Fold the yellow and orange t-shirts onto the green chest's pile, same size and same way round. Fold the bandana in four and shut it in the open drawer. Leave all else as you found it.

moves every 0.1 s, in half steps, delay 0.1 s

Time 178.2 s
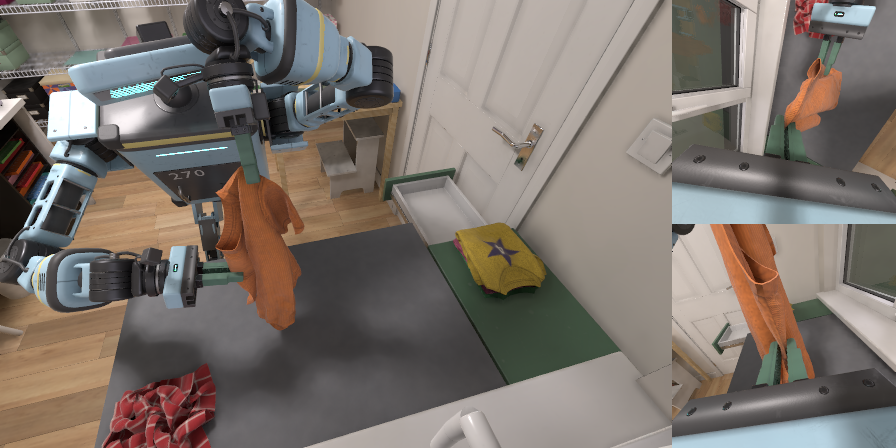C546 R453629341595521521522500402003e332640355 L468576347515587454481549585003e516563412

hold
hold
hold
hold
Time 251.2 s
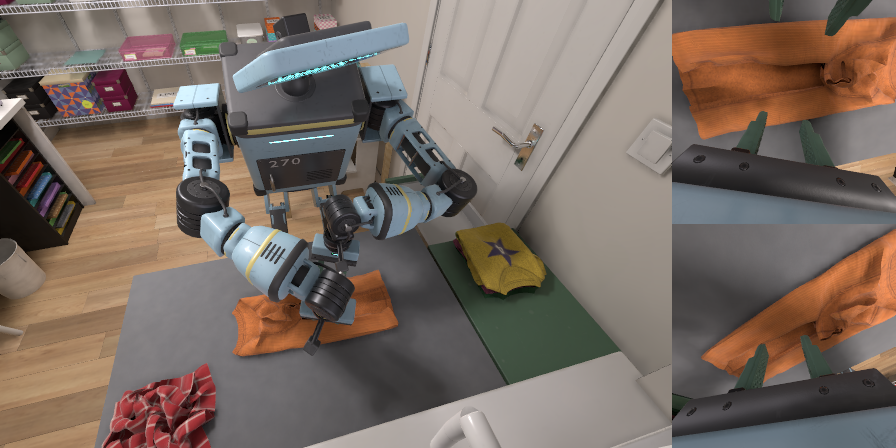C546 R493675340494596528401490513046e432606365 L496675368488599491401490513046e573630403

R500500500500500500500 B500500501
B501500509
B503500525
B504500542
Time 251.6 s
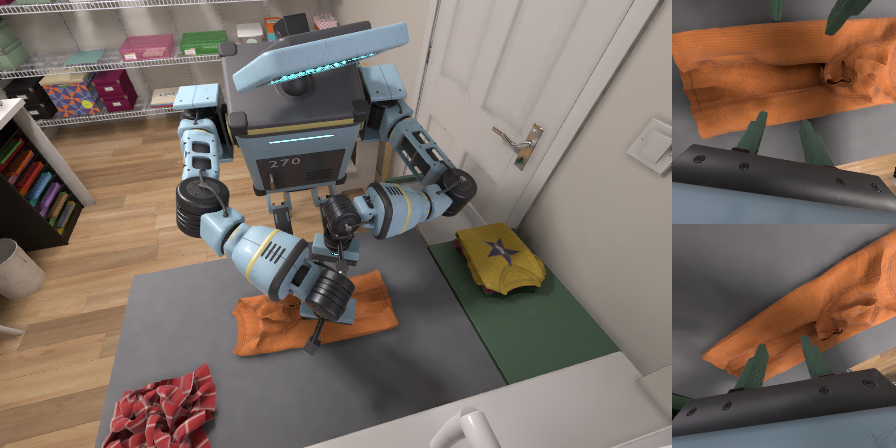C546 R494675340494596527401490512046e433606365 L497675369489599491401490512046e573630404

B505501555
B507501564
B507501566
B506501563
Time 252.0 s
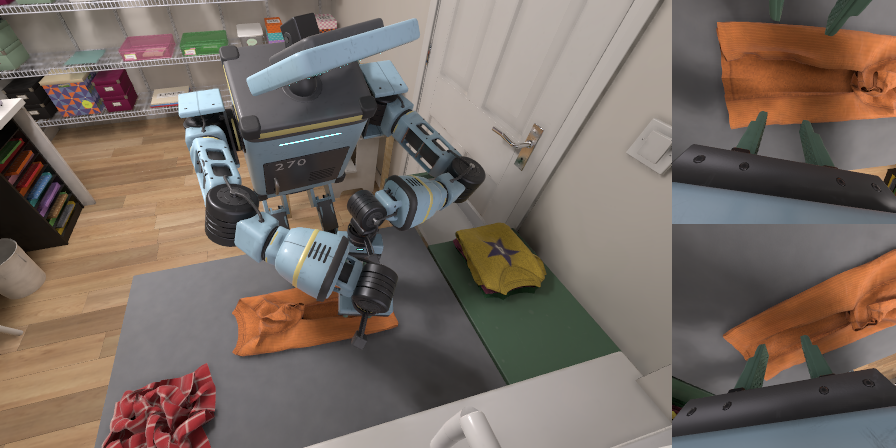C546 R519675344489596526401490494046e458606357 L517675373490599489401490495046e587630424

B505500554
B504500542
B503500525
hold
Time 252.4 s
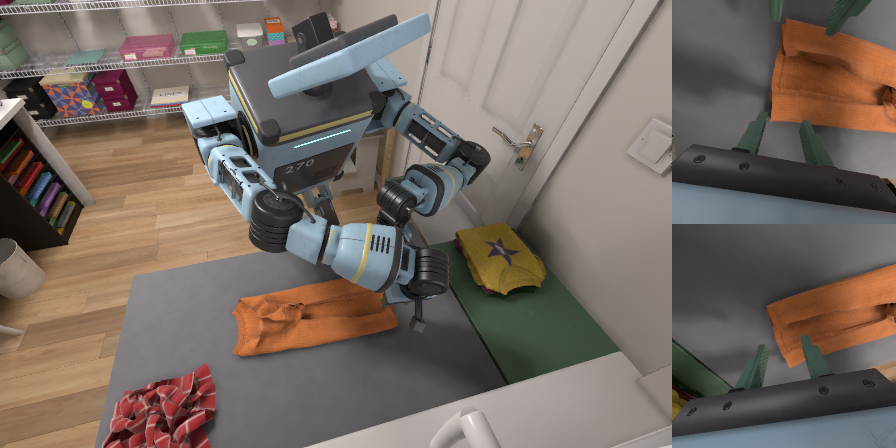C546 R538675351485596524403490480046e474606355 L532675380492599488403489480046e593630438

hold
hold
hold
hold
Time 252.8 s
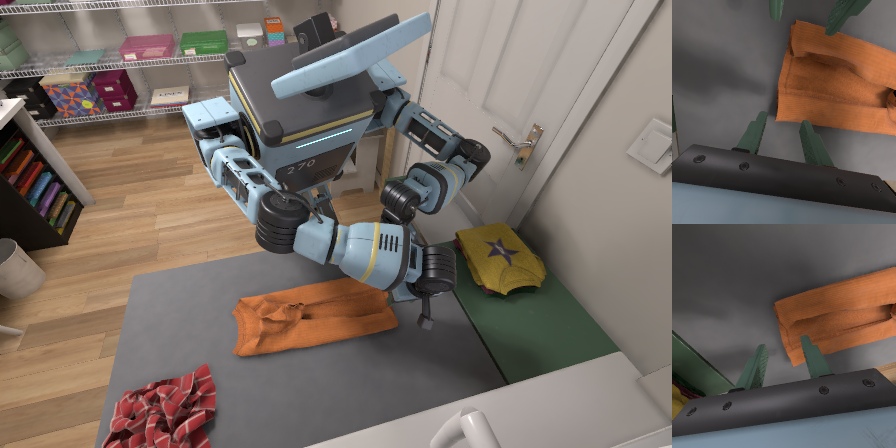C546 R539675351485596524403490479046e473606355 L533675380492599488403490479046e593630438

R501520499 L500520500
R500540497 L500540500
R499550499500500503500 L501550501
R501546499 L503548500500500503500
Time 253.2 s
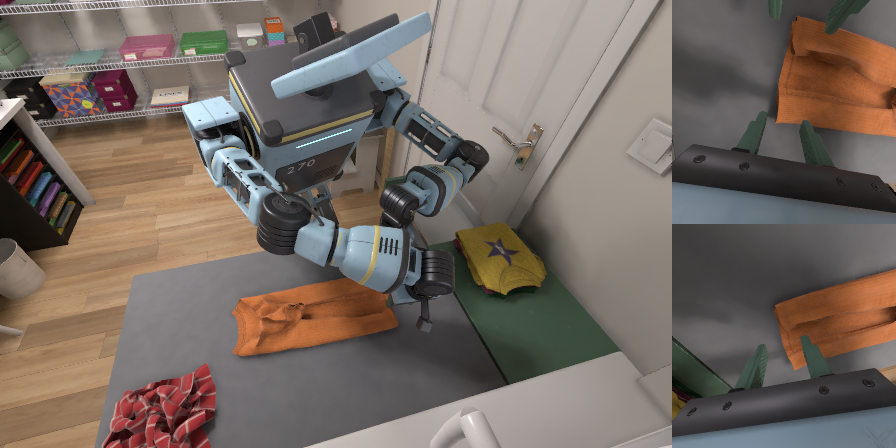C546 R539679351485596524403490479046e474609356 L533679380492599488403490479046e593632439

R500546500 L501548501
R500546497 L501546501
R500546497499498501500 L500546500500498500500
R501544499 L500544500
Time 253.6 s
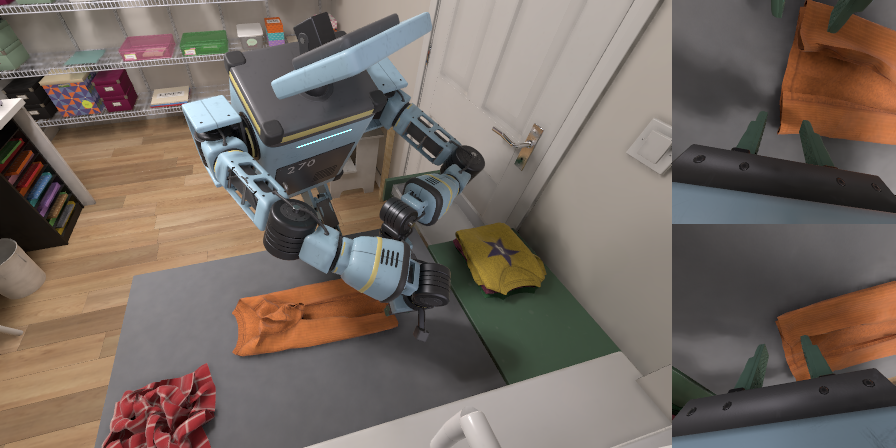C546 R539691351484596524403489479046e477617359 L533691380491599488403489479046e592639441

R500528500 L500528500499500501500
hold
hold
hold
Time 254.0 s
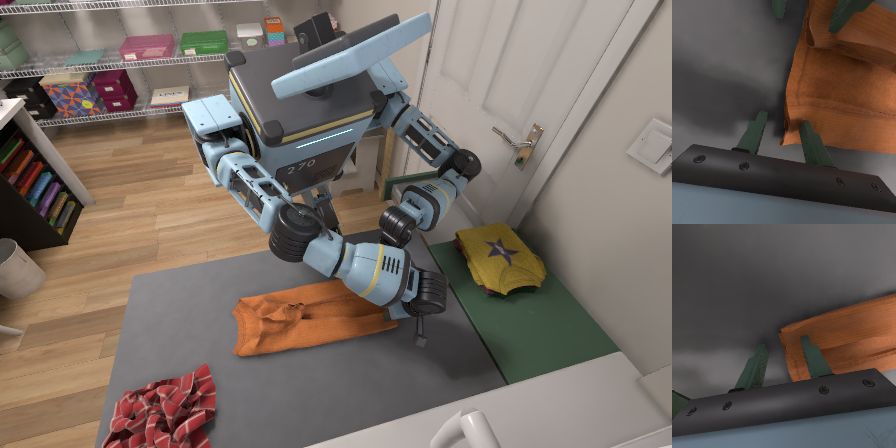C546 R539695351483596523403488478046e478619360 L533696380490599488403488479046e592641442

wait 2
R500502500 L500502500
R500504500 L500504500
R499506501
hold
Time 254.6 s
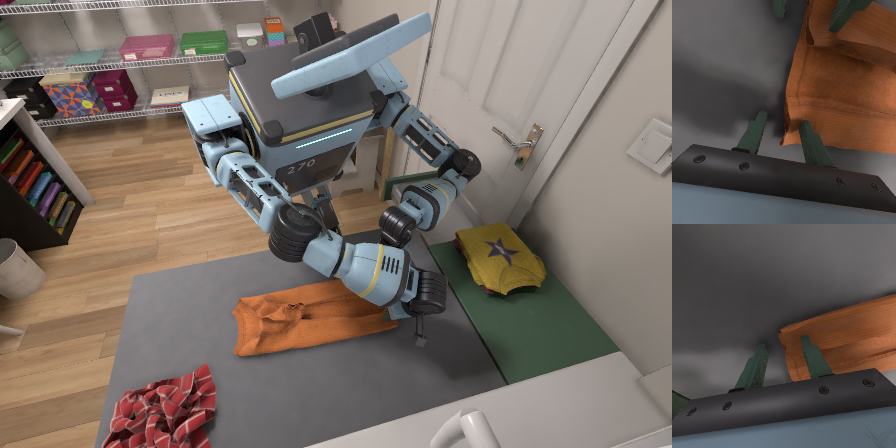C546 R539696351483596523403488478046e478619360 L533696380490599488403488479046e592641442

R499504501 L500502500
R501504501
R500506503 L500502500
R499506501501500501493 L500504500500500500493
R497506500 L497504500
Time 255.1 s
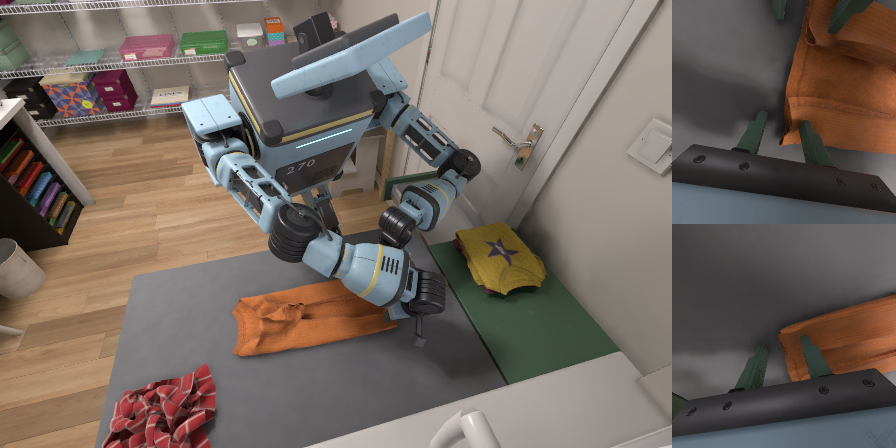C546 R539696351483596523403488479046e478619360 L533696380490599488403488479046e592641442

R494504500501500501491 L494502497500500500493
R492504500 L492502497
R490504499500500500493 L492502497500500500493
R492504497 L493502499
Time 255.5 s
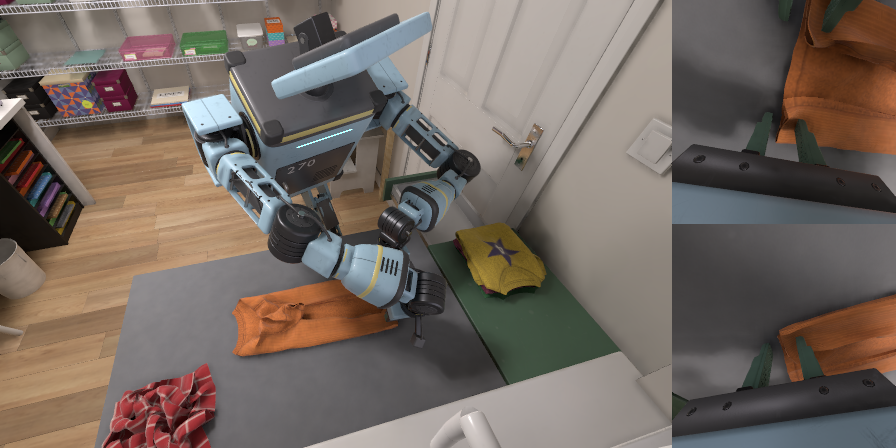C546 R538696351483596524403488478028e477619359 L532697380491599488403488479027e591642441

R493502499499500501493 L494502500500500500494
R493502499 L493502499
R494504500500500500490 L494502497500500500490
R493502499500500500490 L494502497500500500490
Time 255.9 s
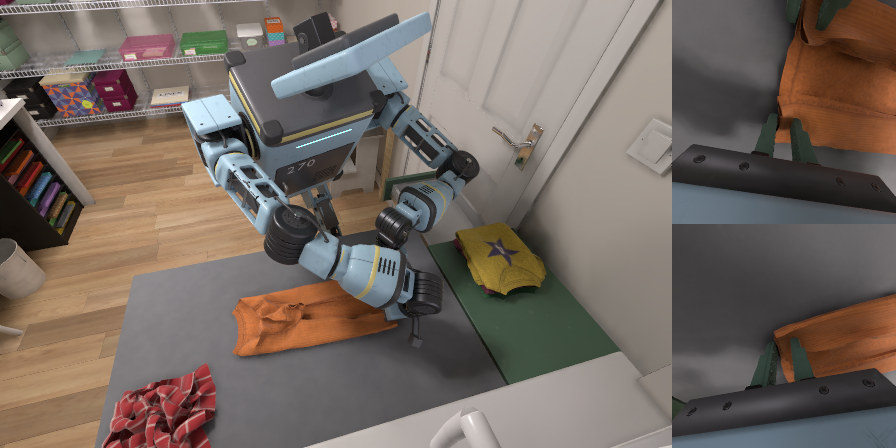C546 R537697350483596523403488479020e476619358 L531697380491599488403488479020e590642441

R494504500501500499497 L496504499500500500497
R493504499 L496504499
L494504500
R493504499 L493504499
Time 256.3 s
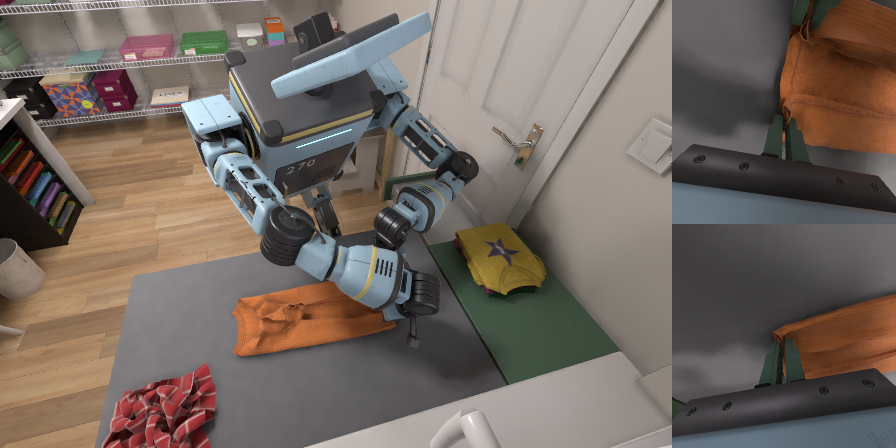C546 R535696350483596524403488479006e474619357 L530696379490599487403488479006e589642440

R492504497 L493504499500500500495
hold
hold
hold
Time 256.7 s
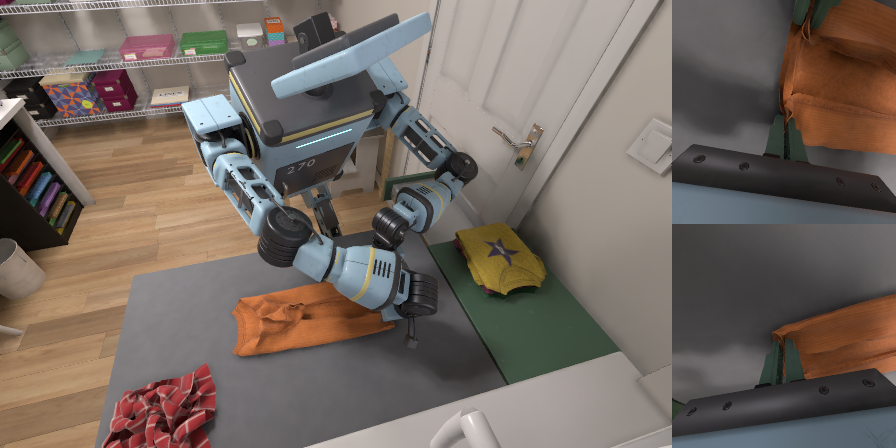C546 R534696350484596524403489479006e473618356 L529696379490599487403488479004e589642440

L499502499
hold
R497498500 L496496499501500499500
R493482499500502497500 L492482497503500494500
R489470497501502490495 L487470496503500489500
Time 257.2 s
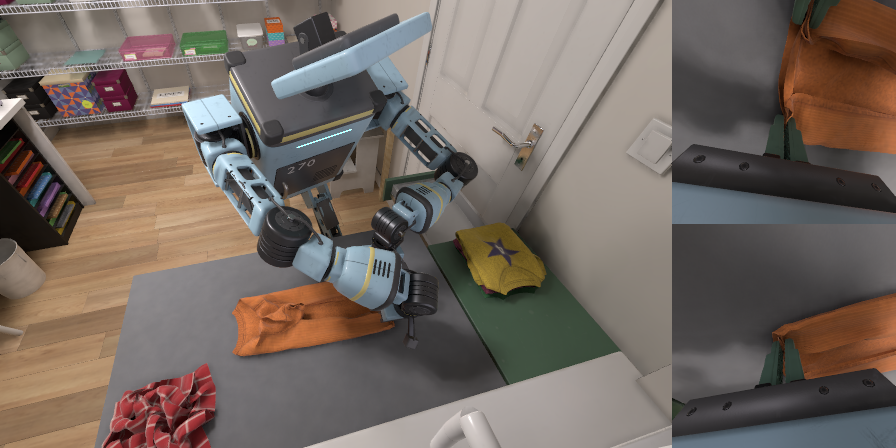C546 R534696350484596524403489479005e473618356 L528696379491599488403489479004e589642439

R486466494504500484500 L483466497504500484500
R482468496504500482500 L480470497504502482500
R479472496504500479500 L479472496504502479500
R477472494504500479500 L477474494504500479500
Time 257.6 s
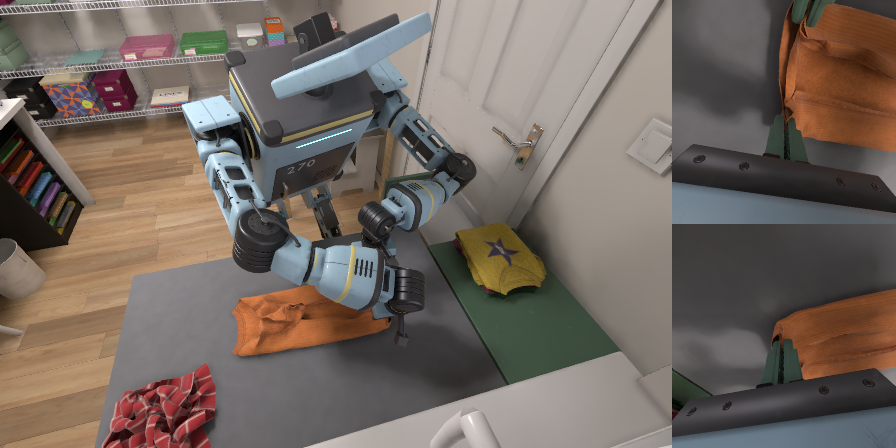C546 R531689349495597526402500479003e463613349 L525689378503600491402501479004e584638432

R475476494506500477500 L475476494506500477500
R472478494506500477500 L472480494504500476500e450466454
R469480495506500477500 L469482495504500476500e446456452
R475484494506500480500 L475486494504500479500e453460462
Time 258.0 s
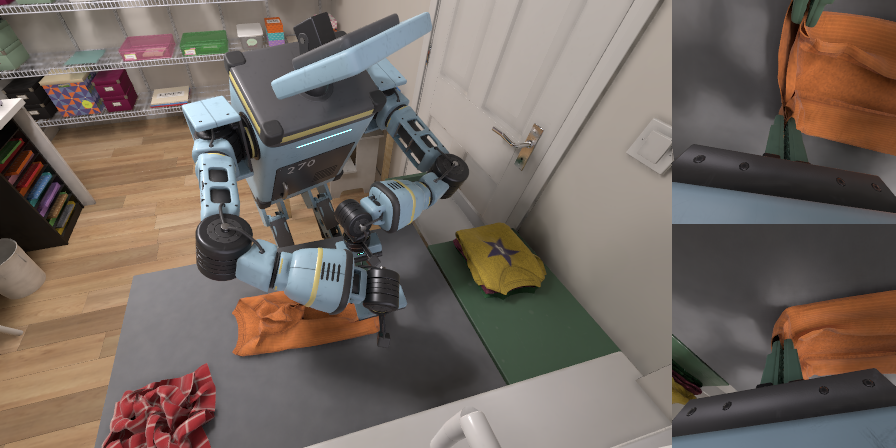C546 R525684348511595529404517480003e447611343 L519684377520598494404518480004e574632423

R489492497503500489500 Le476478482
hold
hold
R500502500
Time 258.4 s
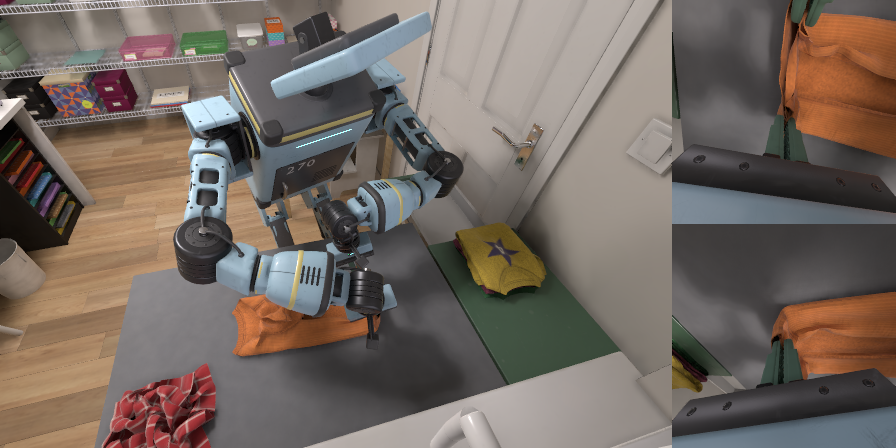C546 R523682348517594531405524480003e439611341 L517683376526596496405525480004e568627418

hold
hold
R497502500
hold
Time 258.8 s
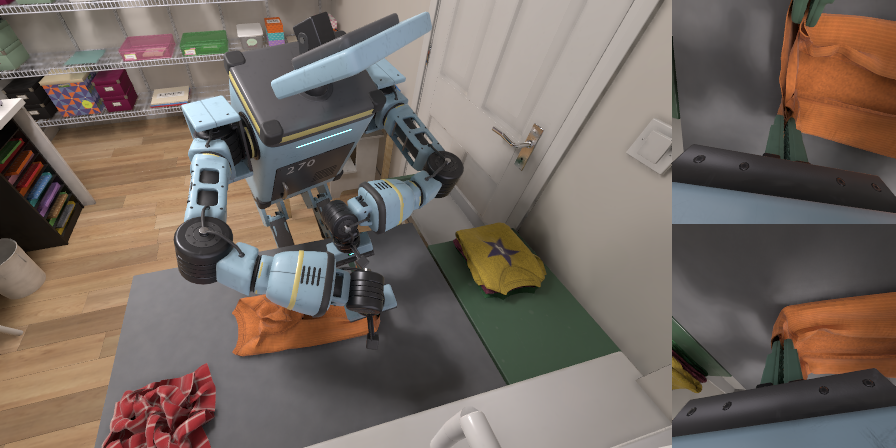C546 R522683347517594531405524480003e439611341 L516683376526596496405525480004e568627418

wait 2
L499500501
B500499500
B499496500
B497492500
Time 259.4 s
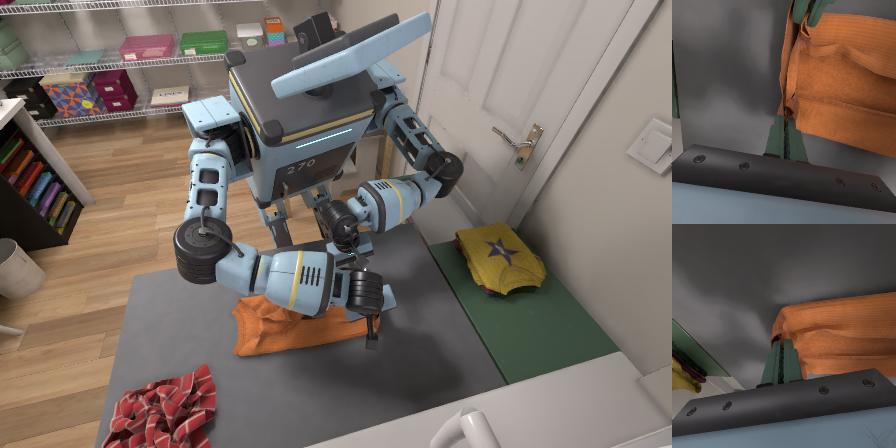C546 R522683347517594531405524480003e439611341 L516683376526596496405525480004e568627417

L499500499 B495488500
B493484500
B492479500
B491475500
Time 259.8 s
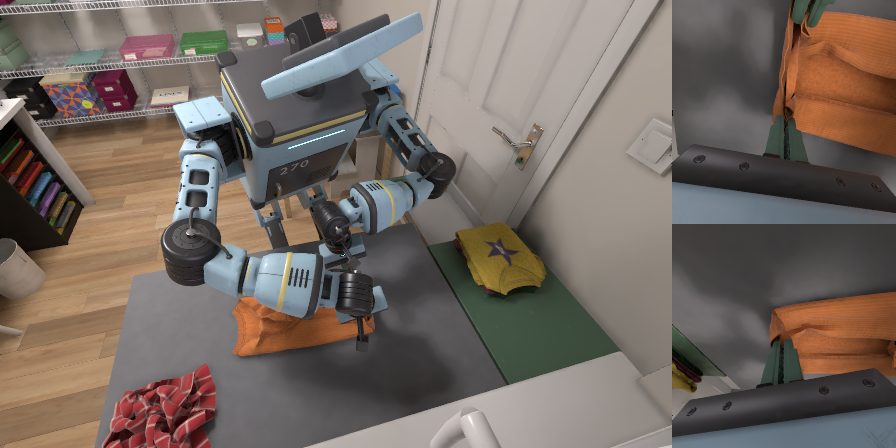C546 R516683346517594531405524480003e434611340 L510683375526596496405525480004e563627417

B490472500
B489470500
B488467500
R500500500 B487465500
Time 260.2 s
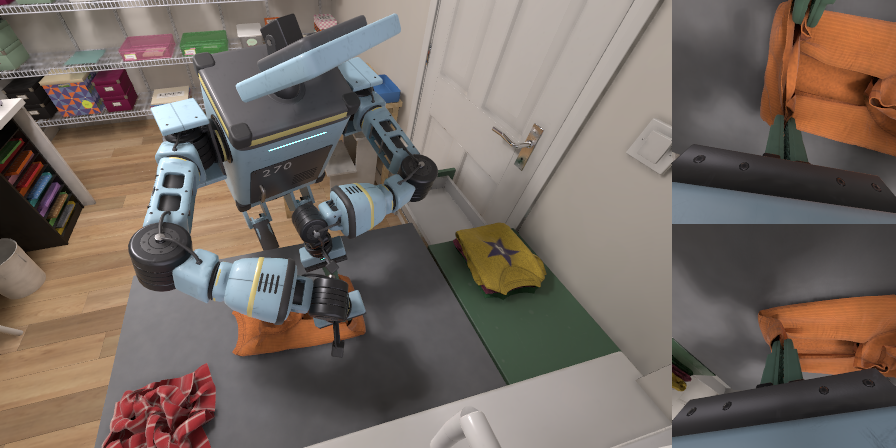C546 R501683343517594531405524480003e418611337 L495683372526596496405525480004e547627413

B486463500
B486463500
B486462501
B486462501
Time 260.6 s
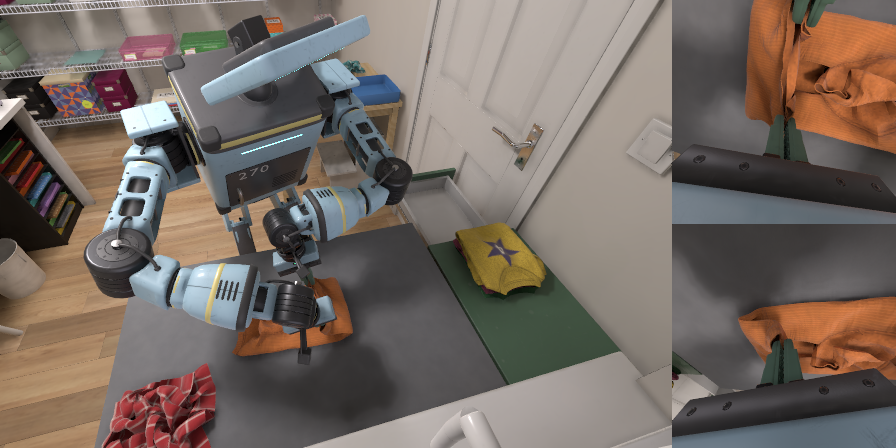C546 R486683340517594531405524480003e405611334 L480683369526596496405525480004e535627411

B486462500
B487463500
B487465500
B488467500
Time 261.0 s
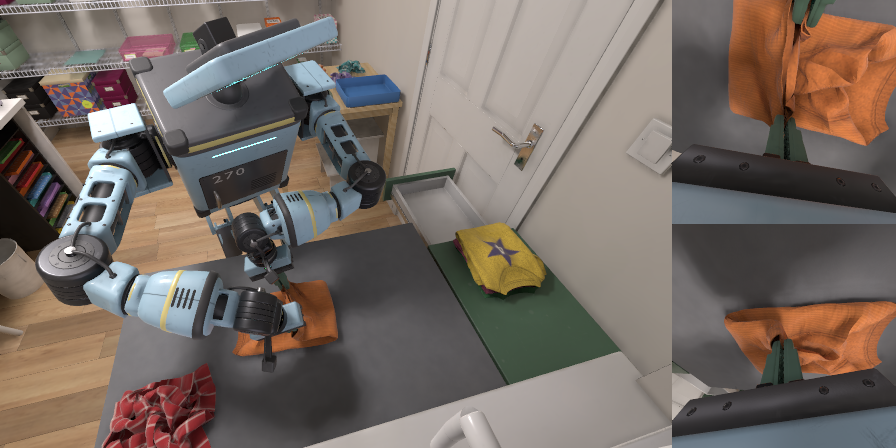C546 R470683336517594531405524480003e389611330 L464683365526596496405525480004e518627407

B489470500
B490473500
B491476500
B492479500
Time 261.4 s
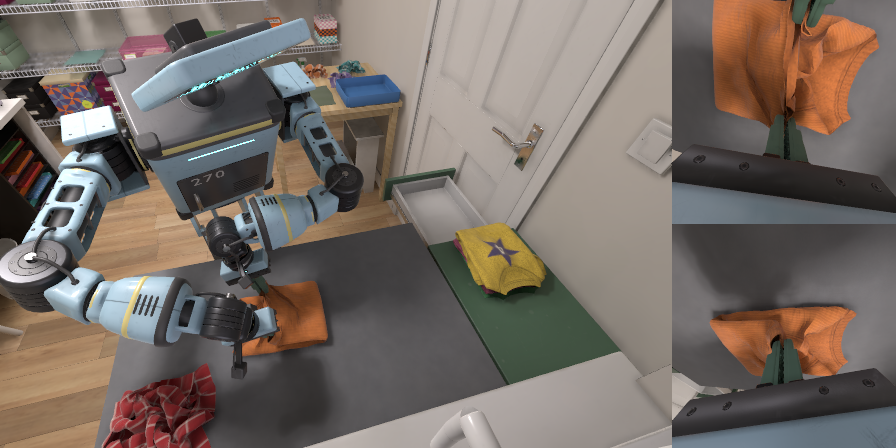C546 R457683334517594531405524480003e375611327 L450683363526596496405525480004e504627404

B494483500
B495488500
B497492500
hold
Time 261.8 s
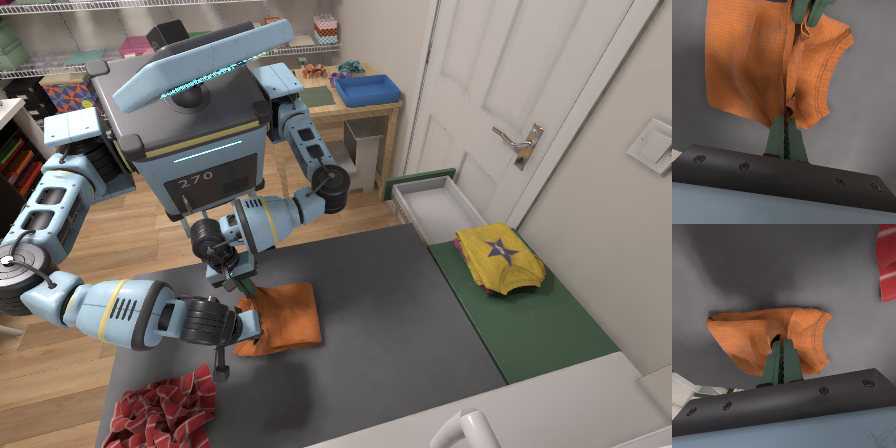C546 R449683332517594531405524480003e366611326 L443683361526596496405525480004e495627402

hold
hold
hold
hold
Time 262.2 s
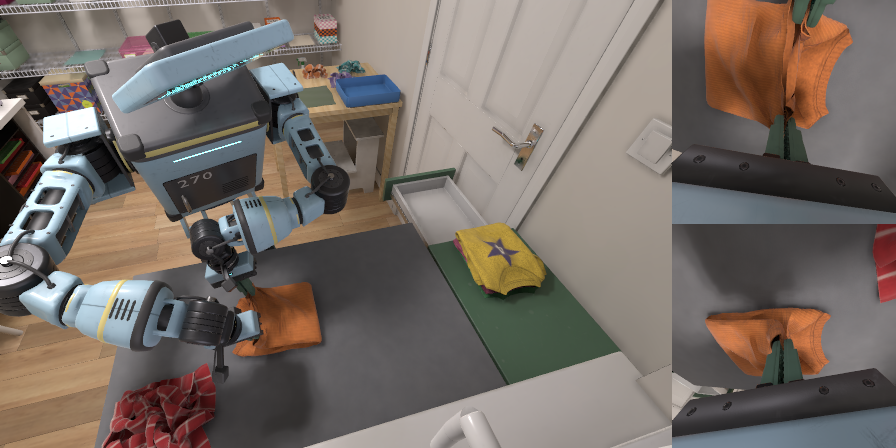C546 R449683332517594531405524480003e366611326 L443683361526596496405525480004e495627402

hold
R493502496501500487500 L493504496503500492500e482482487
R486506492506500475500 L486508492503500483500e457470475
R480510489507502470500 L480510492503502480500e448476473
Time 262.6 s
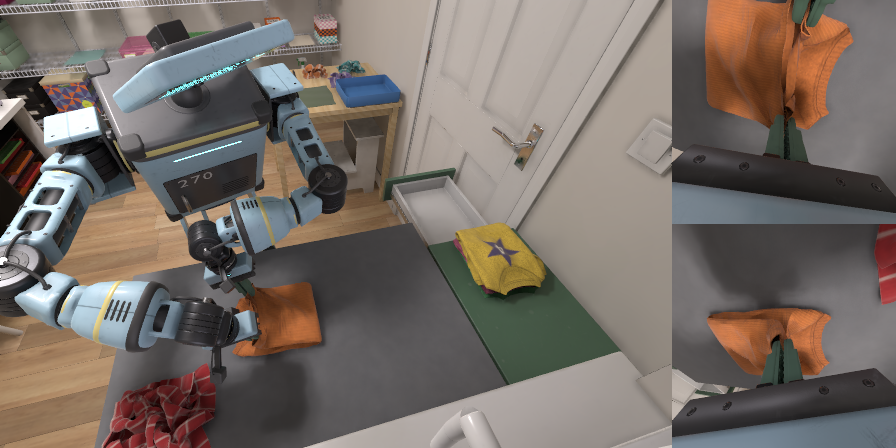C546 R448683332522592531407530480003e364611325 L443683361530595497406529480004e493625401

R480512489507500470500 L480512492503502480500e448480476
R483516492506500472500 L484516493504500482500e443482478
R484518493506500472500 L484518493504500482500e446488483
R484520493506500475500 L483522494503500483500e449504489
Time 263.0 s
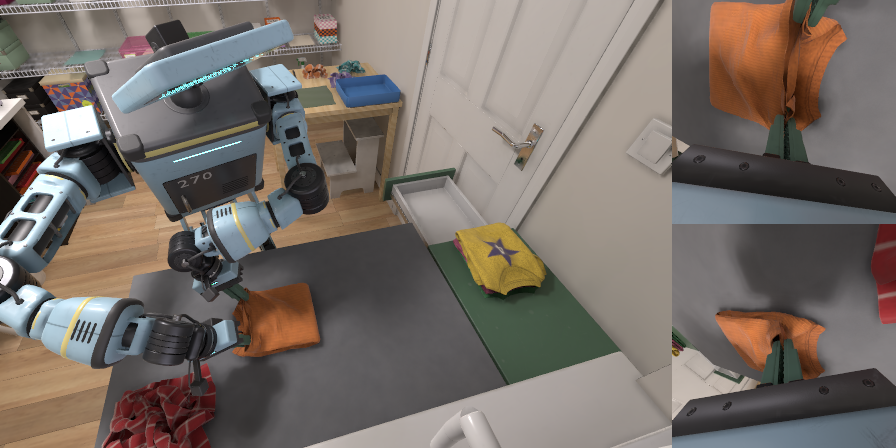C546 R444687329544582536416552482003e347620325 L438687359544590499412543482004e479620395

R484522496504500479500 L484522496501500484500e453522493
R492514497503500486500 L492514497e476520499
L497504500500500497500
hold
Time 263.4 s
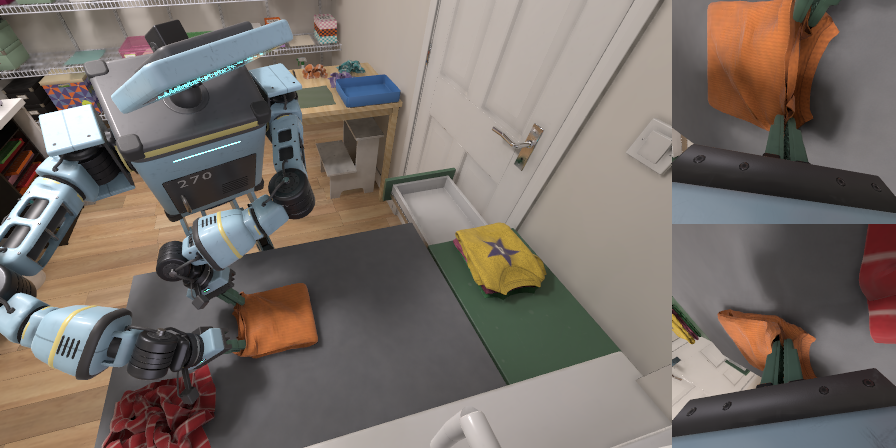C546 R442690329552576538422561484003e342625327 L436690358551586500415550482004e473623394

hold
L500500500
hold
R501498501 L503500500
R504498504
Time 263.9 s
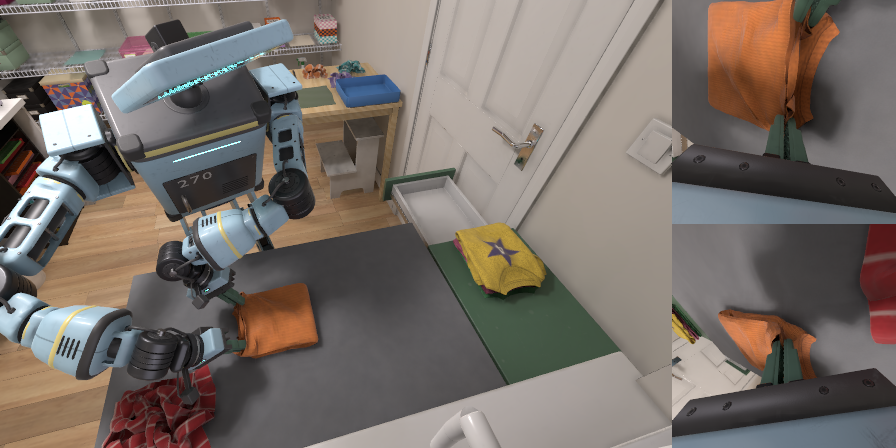C546 R442690329552577538422561484003e342624327 L436690358551586500415550482004e473623394

L503500500
hold
hold
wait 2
R490496496500500503520 L490496499501500504519
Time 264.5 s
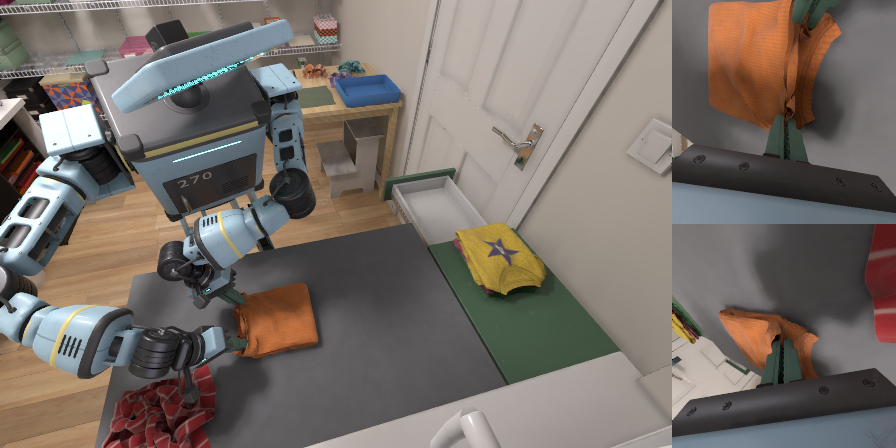C546 R442690329552577538422561484003e342624327 L436690358551586500415550482004e474623394

R479492493499500504522 L477490497500500508522
R476486493499500507500 L475486497499500513500
R477482494499500510506 L477482497497500514510
R483478497499500513500 L484478496496500516500
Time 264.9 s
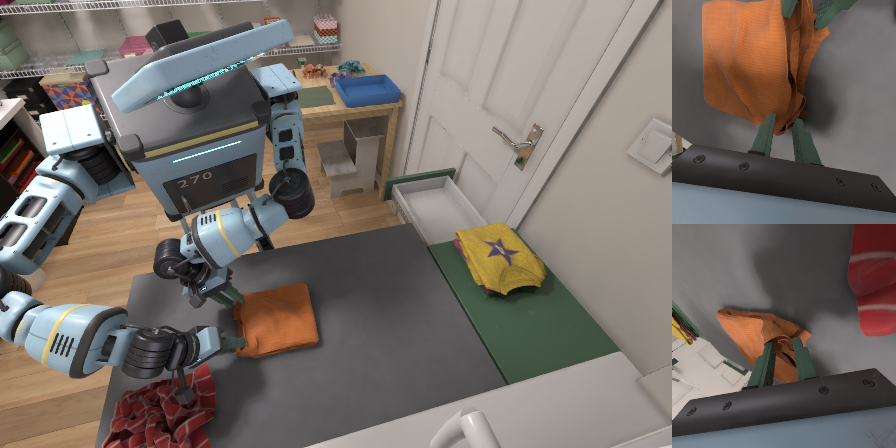C546 R439688328549578537420558483025e340622326 L433688358545589500412545482026e473623394

R487476499497500514503 L487476496496500518503
R493474499497500517500 L492474497496500518500
R496472499496500518500 L496472499497500517500
R497472500497500517500 L499472501497500517500
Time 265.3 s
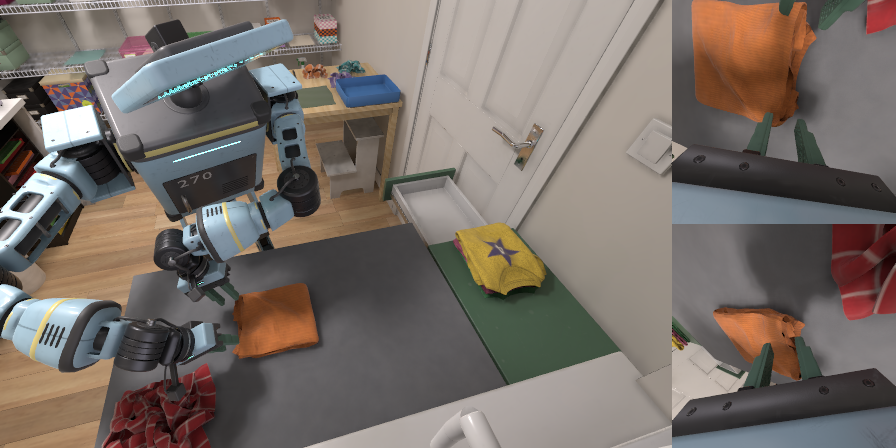C546 R436683328541584536415549482031e341617326 L430683357534594497407533481031e478622395

R500474500497500517505 L500472500497500517504
R503474500496500516500 L503474500497500514500
R508474503496500516504 L507474501497500514505
R527476504496500518500 L527476507497500514500e552490518
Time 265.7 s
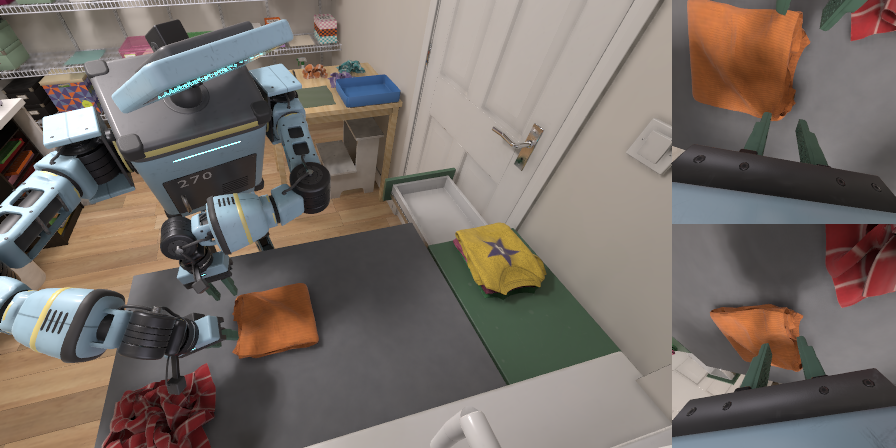C546 R436677328530589534409538481036e345611325 L430677357522597495404521480035e485620397

R550480507497500520505 L548480514497500514505e572492529
R564480510496500521500 L561480515497500517500e578498538
R564482510494500523505 L562482517497500517505e578502543
R562482508496500521500 L559482517497500514500
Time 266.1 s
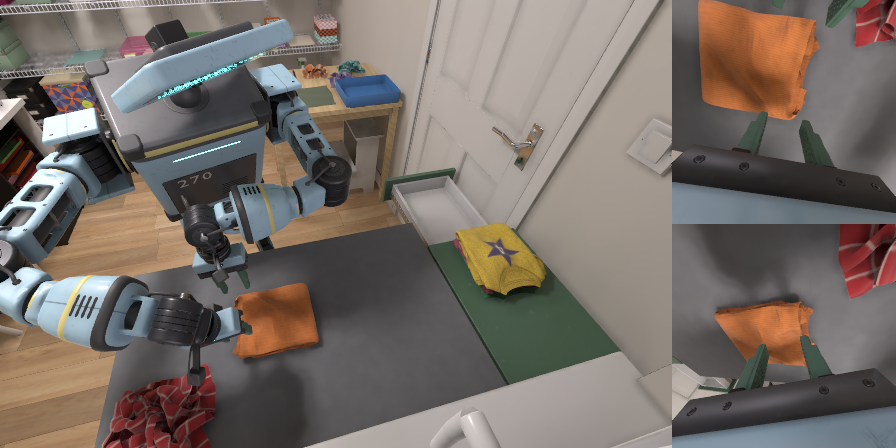C546 R445672329517594531405524480045e361606325 L438672359511599492403509480045e498619403

R557484508497500520500 L554484517499500513500
R537486505497500511500 L535488510
R511496503499500504500 L513496504500500503500
hold
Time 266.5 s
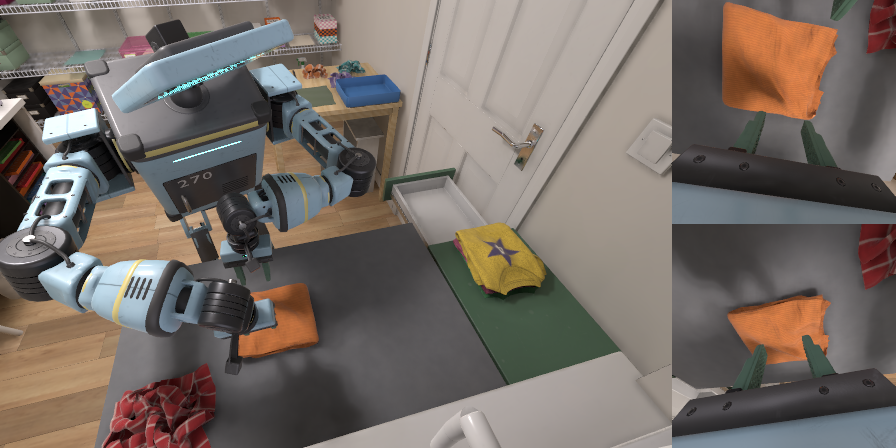C546 R457668331504596529403510480050e379603329 L450669362502600490402500480050e511620411

hold
hold
hold
R496500493501486496500 L496500501
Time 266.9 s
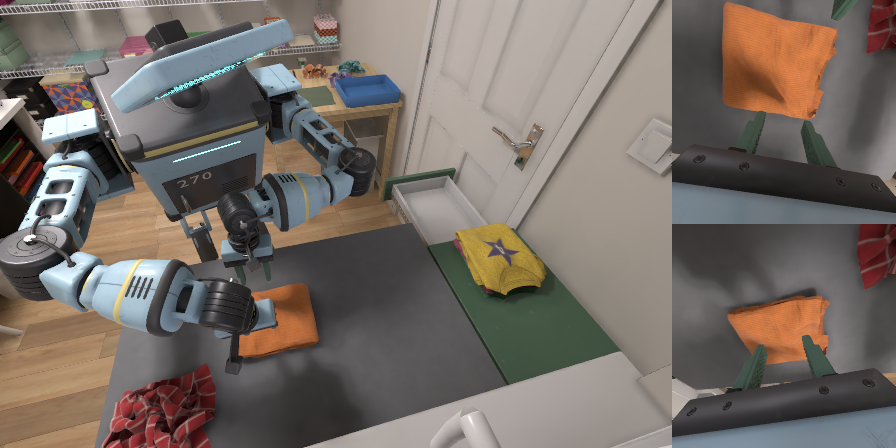C546 R456668330504596528403510480050e379603329 L449668362502600491402500480050e511620411

R490500487503470492500 L493500504501500501500
R489500486504464490500 L492502506
R489500489504466490500 L493502504
R489500489504466490500 L492502503501500501500
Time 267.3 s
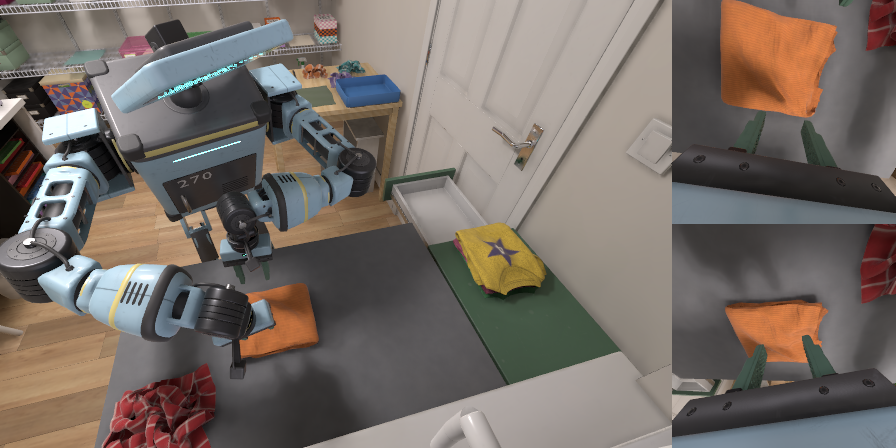C546 R454668328503595532409516461050e378606329 L448669363501600491402500480050e511620411

R487500487503466492500 L492500503
R489500489504464493500 L492500503
R489500489506464491500 L493502504500500503500
R490500490504466490500 L493502504
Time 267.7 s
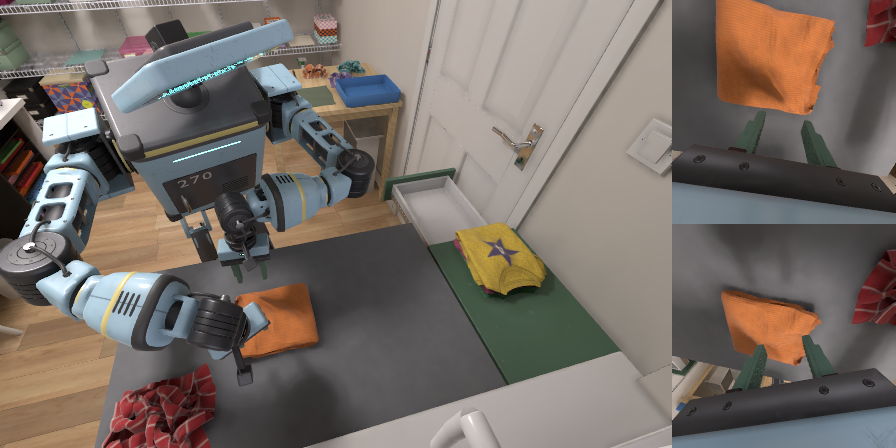C546 R452668326501594535422522442050e378607329 L446669364501600492402499480050e510620410

R489502489504466490500 L493502501
R489502492504466490500 L492502500501500501500
R490502490504466490500 L493504501
R490500490503464492500 L493502501501500501500
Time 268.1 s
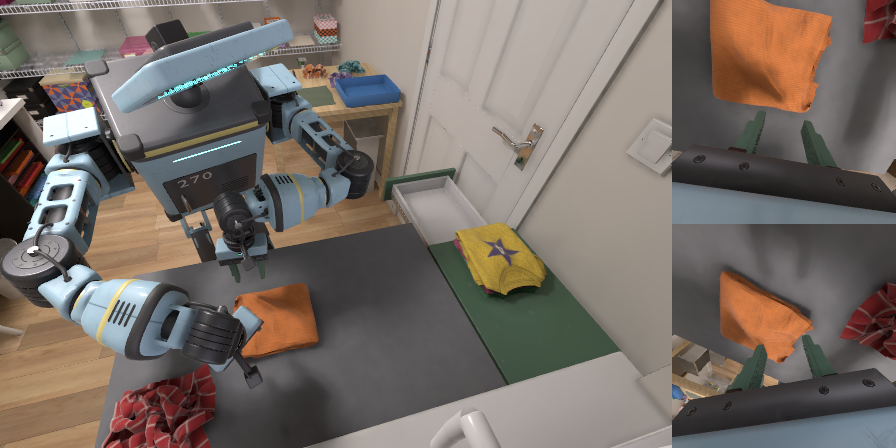C546 R450669324499592538441530425050e378609329 L445669364499600492402498480050e509621410

R490500493503464492500 L492502503
R490500493504466490500 L492502500501500501500
R490502493506466491500 L492504500
R491502494506466491500 L493504499
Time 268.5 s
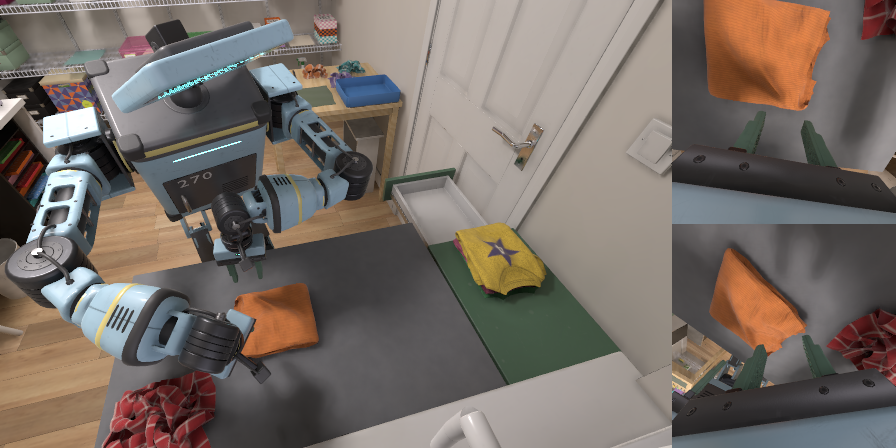C546 R448669322495592540465536414050e379610329 L443670365498600493402497480050e508622410

R493502496504466490500 L494504500501500501500
R493500496504466490500 L493502501
R493500496504464490500 L492502500500500503500
R493502496504464490500 L493502499
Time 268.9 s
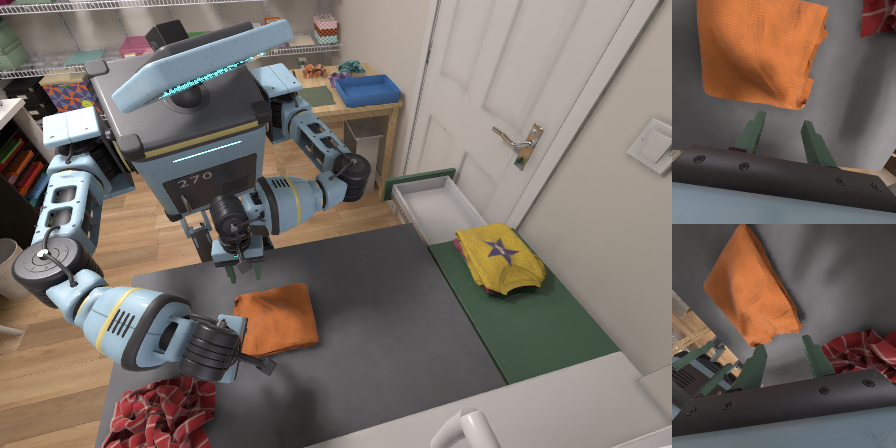C546 R446669321491590542491541409050e381612330 L442670365497600494402496480050e508622409

R494502497504466490500 L494504497501500501500
R494502500504468490500 L493504499
R494502500506468489500 L493504499503500503500
R494504500508466486500 L493502499503502503500
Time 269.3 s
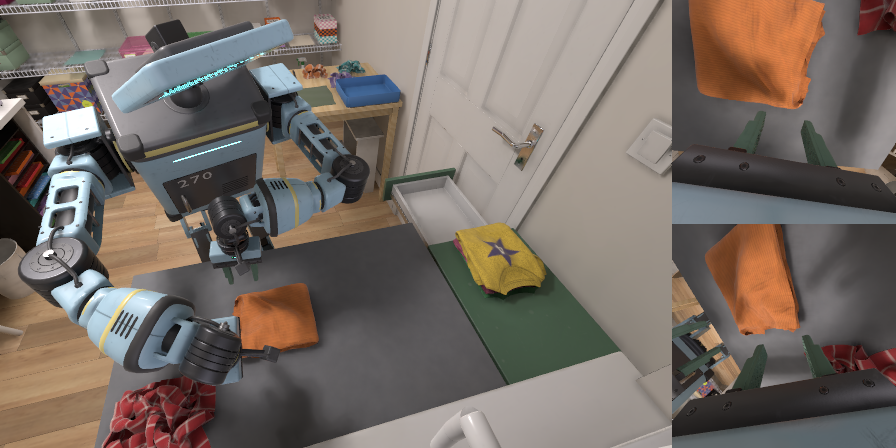C546 R444669320487590542520544412050e382613330 L440671364496600495402495480050e506623408

R496504501507468484500e496500499 L494502497503502503500
R494504503507468484500 L492504497503502503500
R494502503508468486500 L492506497503502503500
R493506501508468486500 L492506497504502504500
